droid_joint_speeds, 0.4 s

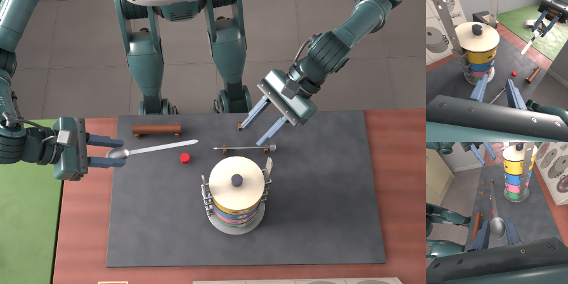R joints 47 40 -27 91 -80 91 -56, 493 -168 168, -1 78 -63, 100 2 0, 31. L joints 43 46 -36 114 -102 65 -14, 492 112 166, 37 -69 -62, -88 -48 0, 39. Torso joints 402. Base. Camera 841 1 1004, -38 3 -93, 15 99 -3

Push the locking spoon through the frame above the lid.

[0.70, -0.33, -0.20, -1.16, -0.07, 0.38, -0.53, 1.00, -0.15, 0.05, 0.08, -0.50, 0.74, 0.20, -1.30, 0.64, 0.000, 0.000, 0.000, 0.000]
